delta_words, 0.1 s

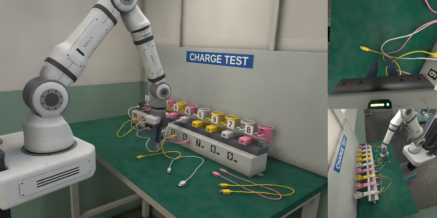R -27 407 1103, -7 100 6, 52 -1 85, 26. Base. Camera 472, 1 23 97, 100 -2 0

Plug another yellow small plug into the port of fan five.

R left 20 down 1 near 10 ccw 16 B500500500
